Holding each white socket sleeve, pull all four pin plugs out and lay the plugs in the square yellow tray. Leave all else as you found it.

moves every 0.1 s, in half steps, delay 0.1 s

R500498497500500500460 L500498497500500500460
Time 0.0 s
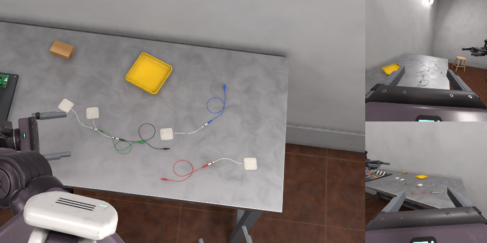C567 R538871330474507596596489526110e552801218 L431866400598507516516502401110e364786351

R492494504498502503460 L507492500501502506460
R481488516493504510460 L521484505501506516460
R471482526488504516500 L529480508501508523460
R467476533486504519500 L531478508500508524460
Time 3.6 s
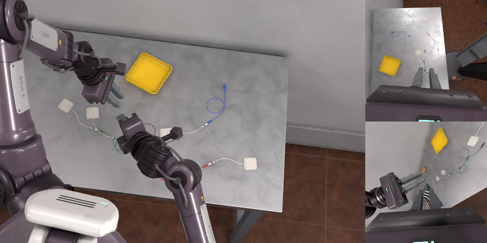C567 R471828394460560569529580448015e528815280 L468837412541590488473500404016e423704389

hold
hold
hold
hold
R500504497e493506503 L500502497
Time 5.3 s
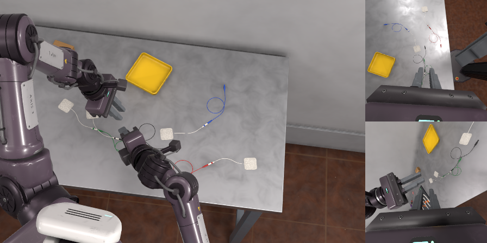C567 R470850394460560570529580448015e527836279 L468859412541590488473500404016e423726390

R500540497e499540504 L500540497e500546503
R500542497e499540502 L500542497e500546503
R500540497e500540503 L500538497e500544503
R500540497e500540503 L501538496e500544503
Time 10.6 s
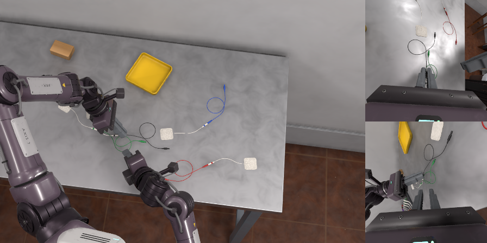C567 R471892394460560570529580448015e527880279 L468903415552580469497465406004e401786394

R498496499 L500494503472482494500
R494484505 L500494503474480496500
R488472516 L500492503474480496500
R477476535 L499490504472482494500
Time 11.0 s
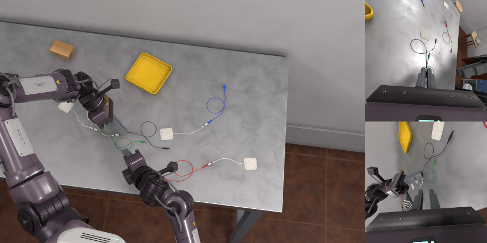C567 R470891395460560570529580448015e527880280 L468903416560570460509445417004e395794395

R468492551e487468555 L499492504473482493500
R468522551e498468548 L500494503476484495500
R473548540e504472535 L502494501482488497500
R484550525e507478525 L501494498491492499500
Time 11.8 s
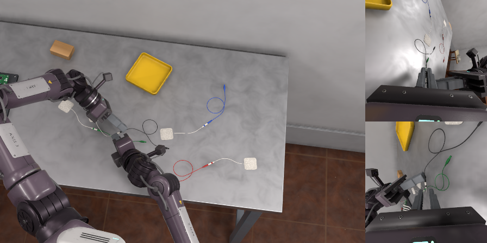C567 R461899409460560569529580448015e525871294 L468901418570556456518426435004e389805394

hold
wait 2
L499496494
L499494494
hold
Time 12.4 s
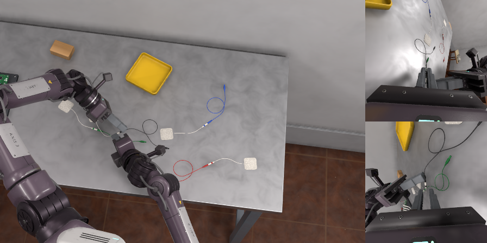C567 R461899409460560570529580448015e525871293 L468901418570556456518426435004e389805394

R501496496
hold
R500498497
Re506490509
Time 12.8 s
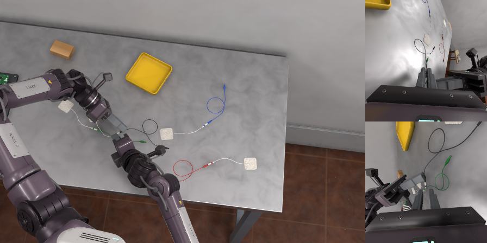C567 R461899409460560570529580448015e525871293 L468901418570556456518426435004e389804394

Re521478515
Re529468521
Re531464522
R498500499e524464522
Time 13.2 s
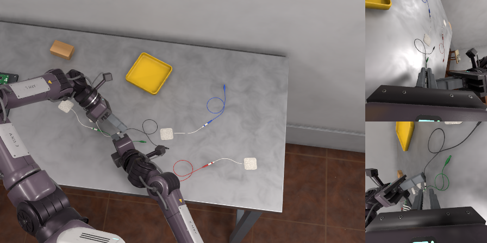C567 R461899409460560570529580448015e530868296 L468901418570556456518426435004e389804394

R496504505e508472520
R492510511e493480520
R491512513
R491510513
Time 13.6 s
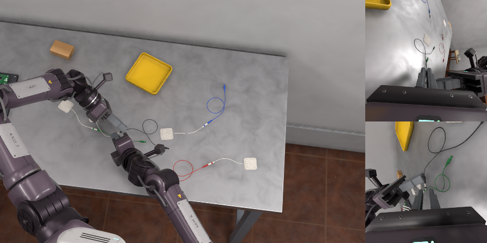C567 R461900411460560570529580448015e533862299 L468901418570556456518426435004e389804394

R493508510
R493506507
R496504502
R498500499
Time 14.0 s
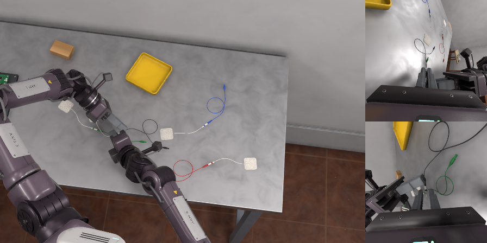C567 R459903414460560569529580448015e530861302 L468901418570556456518426435004e389804394

hold
R500498497500500500485
hold
hold
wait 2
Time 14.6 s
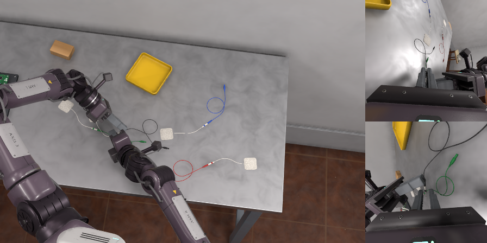C567 R459903414460560569529580448010e529861302 L468901418570556456518426435004e389804394

hold
hold
hold
L507496497
L514496501
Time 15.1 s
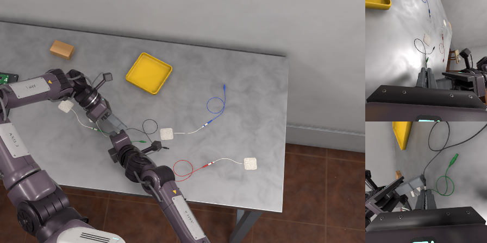C567 R459903414460560569529580448004e529861302 L468901418570556456518426435004e389804394

L519494504
R494496495 L523492506
L523492506
L515496503
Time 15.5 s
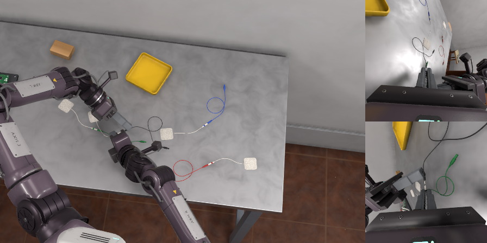C567 R459903414460560569529580448004e529861302 L472900419569556455518426435003e391805395

L508496499
L502496497
hold
hold
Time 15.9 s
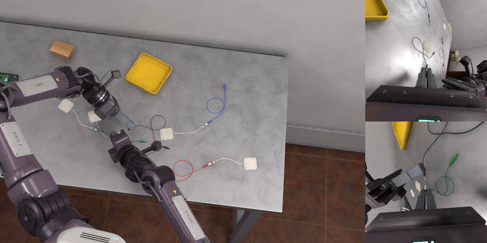C567 R459903414460560569529580448004e529861302 L475900420570556456518426435003e392806396

hold
hold
hold
hold
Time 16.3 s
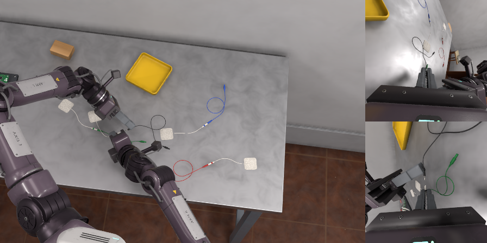C567 R459903414460560569529580448004e529861302 L475900420570556456518426435003e392806396

hold
Re506486509
Re511474515
R501498498502502501500e509474514 L500492497
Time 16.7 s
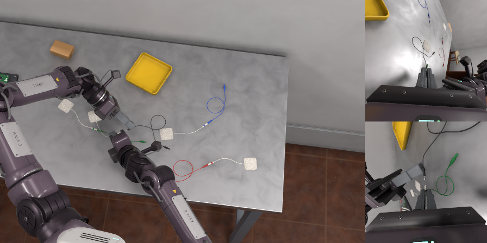C567 R459903414460560569529580448004e530860302 L475900420570556456518426435003e392806396

R504498501497508508500 L505476504502500501500
R509498504493514517500 L509458514506498502500
R511498508491518523500 L512438531513496507500
R511498508491520526500 L512424548517494510500
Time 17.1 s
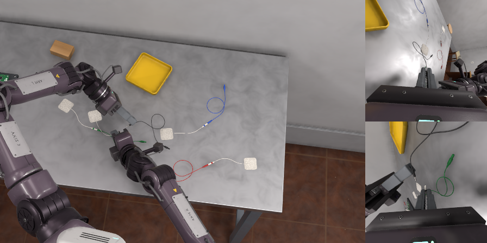C567 R460903415460559570518580443004e531858303 L476895423569559458520429433003e391804395

R511498508491522526500 L512416558522492511500
R513500509490522525500 L511414563523492512500
R513500509490522525500 L515414568523492512500
R511498508490522525500 L517420572523492512500
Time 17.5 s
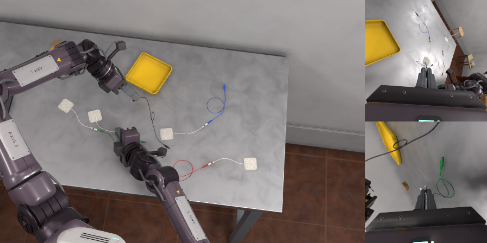C567 R463903418461557572493577436004e529862301 L479876437566570473530443424003e393791392

R511498508491522526500e492504501 L520430579525492510500
R513498509491522526500e498496506 L521442587525492510500
R515498511490522525500e498494506 L522464592526490512500
R513498509490520525500e497494508 L523492588529490514500
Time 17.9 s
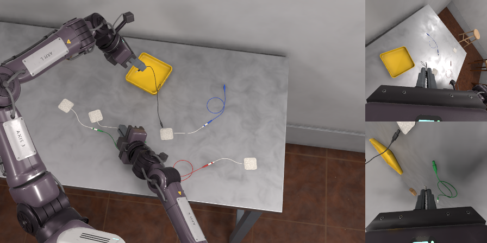C567 R465903420462555575467568434004e528864300 L484863455561579490539460417003e402782392

R511498508491520526500e498494506 L516538563529490514500
R510502507491520523500e498494506 L506580536529490514500
R505510504495512514500e497494508 L497602518528490513500
R500514500499504504510e495494506 L495606506525490510500
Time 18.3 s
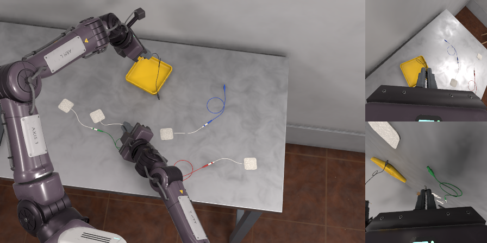C567 R468904423464553576447555436004e528863301 L487874468552585512548483414004e413782396

R502508497500502500509 L494602501521492508500
L494594498517494507500
L495572496511496505500
R500498497 L496546495506498502500
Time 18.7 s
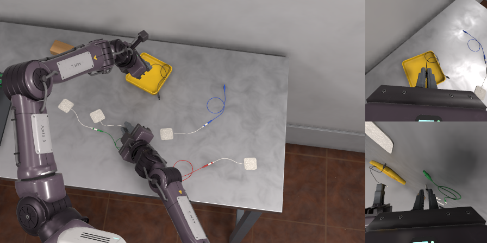C567 R468906423464553577445555437014e528863301 L486896470545585526553498415004e418788400

L498520496
hold
hold
R501496496
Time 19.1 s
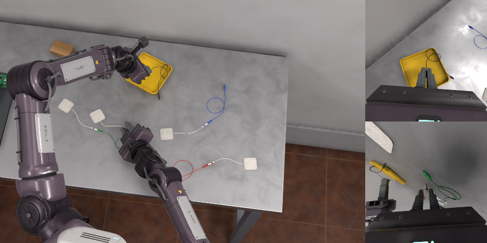C567 R468906423464553577446555437013e528863301 L486900470545585528553500415003e419791401

R502490494
R504484491
R505482489
R504482488500500503503
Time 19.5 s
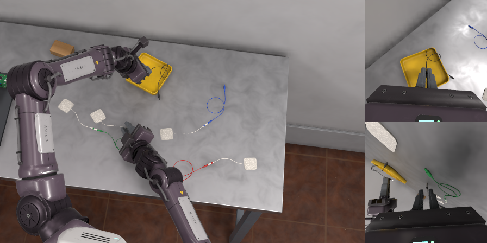C567 R468904422464553577446555437013e529863301 L486900470545585528553500415003e419791401

R501478491499502504500
R499474492496506509500
R497478488494514518500
R495488484493520527500
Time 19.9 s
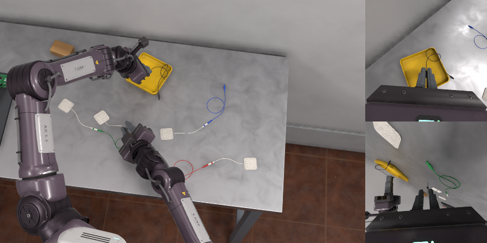C567 R469899420464553577440550438016e531863299 L486900470545585528553500415003e419791401

R494492481492522529500
R496492482491520526500
R497496488495512516500
R498498496499504504500
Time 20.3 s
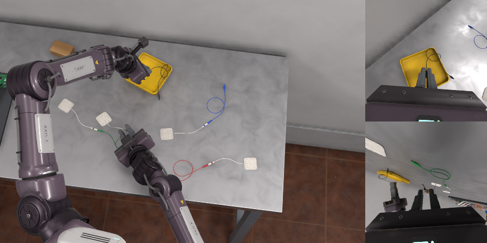C567 R468898417466551579424535445016e529869294 L486900469545585528553500415003e419791401

hold
hold
hold
hold
